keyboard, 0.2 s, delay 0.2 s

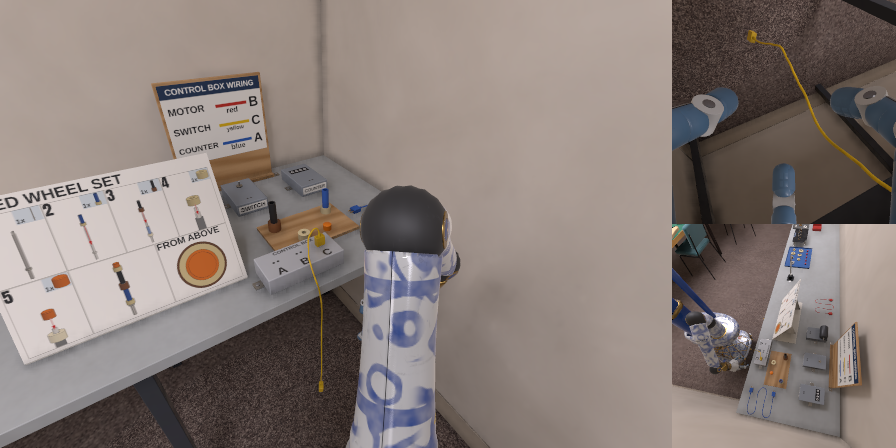R 85 652 511, -50 87 7, -86 -50 10, 70, tips 0 -43 147, 37 22 147, -37 21 147. Base. Head -33 35. Camera 1331, 0 57 82, 100 0 0

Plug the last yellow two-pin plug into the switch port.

> f19
